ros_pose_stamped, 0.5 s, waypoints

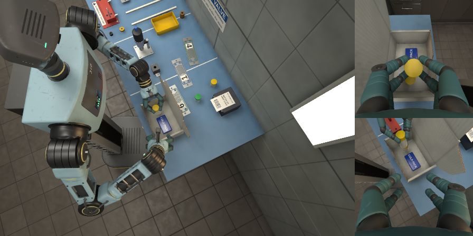R 332 -152 221, 5 50 -87, 100 -9 1, 49, tips 19 -33 131, 19 32 131, -19 33 131, -19 -33 131. L 302 26 138, 27 -63 -72, -92 -39 -1, 17, tips 19 16 130, 19 -17 131, -19 -18 131, -19 18 130. Base. Camera 403 -326 1180, 1 28 -96, 100 -3 0
right_pose: {position: {x: 0.3322, y: -0.1520, z: 0.2214}, orientation: {x: -0.712, y: -0.653, z: -0.193, w: 0.173}}
right_gripper: {position: 0.0490}
right_thumb: {thumb_x: 0.0188, thumb_y: -0.0328, thumb_z: 0.1308}
right_index: {index_x: 0.0186, index_y: 0.0325, index_z: 0.1308}
right_middle: {middle_x: -0.0186, middle_y: 0.0329, middle_z: 0.1307}
right_ring: {ring_x: -0.0186, ring_y: -0.0330, ring_z: 0.1308}
left_pose: {position: {x: 0.3023, y: 0.0265, z: 0.1380}, orientation: {x: 0.773, y: -0.515, z: 0.311, w: 0.203}}
left_gripper: {position: 0.0174}
left_thumb: {thumb_x: 0.0187, thumb_y: 0.0163, thumb_z: 0.1304}
left_index: {index_x: 0.0186, index_y: -0.0173, index_z: 0.1307}
left_middle: {middle_x: -0.0186, middle_y: -0.0182, middle_z: 0.1308}
left_ring: {ring_x: -0.0186, ring_y: 0.0177, ring_z: 0.1304}
base: {forward: 0.0000, left: 0.0000, turn_left: 0.000}

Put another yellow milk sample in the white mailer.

right_pose: {position: {x: 0.3321, y: -0.1522, z: 0.2213}, orientation: {x: -0.712, y: -0.653, z: -0.193, w: 0.174}}
right_gripper: {position: 0.0500}
right_thumb: {thumb_x: 0.0188, thumb_y: -0.0322, thumb_z: 0.1309}
right_index: {index_x: 0.0186, index_y: 0.0331, index_z: 0.1308}
right_middle: {middle_x: -0.0186, middle_y: 0.0333, middle_z: 0.1308}
right_ring: {ring_x: -0.0186, ring_y: -0.0334, ring_z: 0.1309}
left_pose: {position: {x: 0.3254, y: 0.0022, z: 0.1331}, orientation: {x: 0.787, y: -0.509, z: 0.294, w: 0.188}}
left_gripper: {position: 0.0026}
left_thumb: {thumb_x: 0.0186, thumb_y: 0.0147, thumb_z: 0.1299}
left_index: {index_x: 0.0186, index_y: -0.0143, index_z: 0.1298}
left_middle: {middle_x: -0.0186, middle_y: -0.0134, middle_z: 0.1293}
left_ring: {ring_x: -0.0186, ring_y: 0.0149, ring_z: 0.1297}
base: {forward: 0.0001, left: 0.0000, turn_left: -0.001}
